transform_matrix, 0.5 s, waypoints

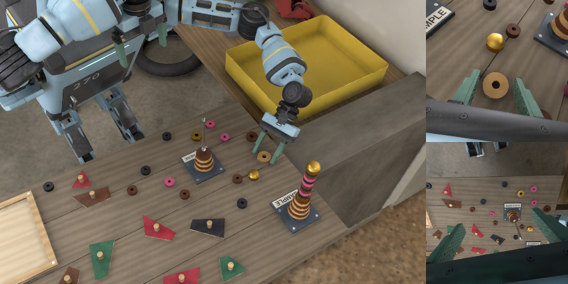R 365 18 374, 0 0 -100, 0 100 0, 110. L 630 231 18, 11 -69 -72, -99 -16 0, 54. Base. Camera 1081 -413 1033, -46 43 -78, 67 74 1
right matrix: -1.000 0.000 0.002 0.365 0.000 1.000 0.000 0.018 -0.002 0.000 -1.000 0.374; gripper: 0.110
left matrix: 0.117 -0.987 0.108 0.630 -0.706 -0.159 -0.690 0.231 0.698 0.005 -0.716 0.018; gripper: 0.054
base: 0.000 0.000 0.000

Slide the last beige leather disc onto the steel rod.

right matrix: -1.000 0.000 0.002 0.365 0.000 1.000 0.000 0.017 -0.002 0.000 -1.000 0.374
left matrix: 0.113 -0.988 0.105 0.630 -0.707 -0.154 -0.690 0.232 0.698 0.004 -0.716 0.018; gripper: 0.031
